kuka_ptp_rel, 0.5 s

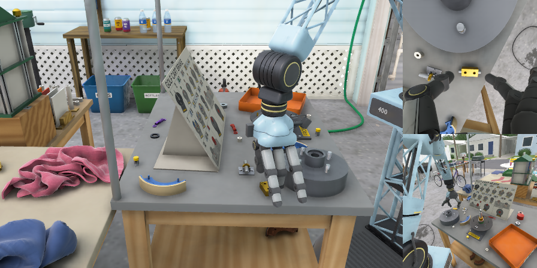R joints 9 32 18 110 -15 40 -63, 675 52 50, 0 0 -100, 17 98 0, 70, tips 0 -48 176, 30 125 156, 0 45 178, -30 124 157. Torso joints 449. Base. Camera 1135 708 555, -35 -83 -44, -92 39 -1

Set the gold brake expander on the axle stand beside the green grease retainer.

PTP_REL {A1 -0.47, A2 1.62, A3 -0.65, A4 0.17, A5 -0.70, A6 -1.78, A7 0.50}
GRIP(69.9)
